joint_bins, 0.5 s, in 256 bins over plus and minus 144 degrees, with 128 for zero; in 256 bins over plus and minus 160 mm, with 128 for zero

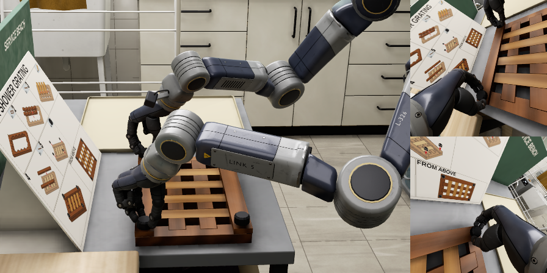R joints 12 43 -46 74 -4 -91 68, 600 -151 930, 0 1 -100, 78 -62 0, 23, tips 15 28 124, 24 66 125, 7 66 125, -10 41 57, -22 42 51. L joints 36 55 -65 68 67 -64 -32, 600 153 932, 0 0 -100, -65 76 1, 23, tips 16 -28 124, 23 -66 125, 7 -66 125, -10 -41 57, -21 -41 52. Torso joints 657. Base. Camera 580 1158 1545, -8 -91 -41, -100 8 2

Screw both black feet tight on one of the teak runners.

117 135 136 112 125 116 152 74 126 117 130 129 134 129 128 136 130 128 128 128 128 128 128 119 134 132 110 142 115 93 74 128 137 130 129 121 129 128 121 130 129 127 128 127 127 128 128 128 128 128
